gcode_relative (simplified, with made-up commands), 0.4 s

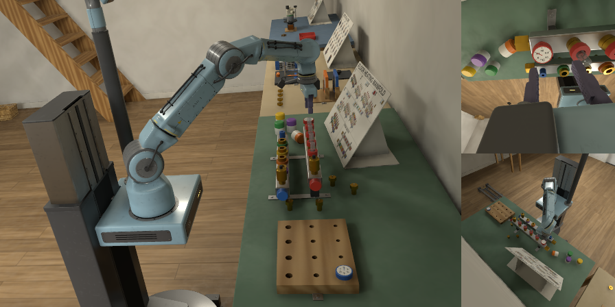R 589 348 1016, -1 0 -100, 13 -99 0, 49. Base. Camera 536 -1172 1591, -15 89 -44, 99 11 -11

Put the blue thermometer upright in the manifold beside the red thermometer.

G91 G1 X9.7 Y-101.1 Z42.4 A0.0 B0.0 C-8.6 S52.1
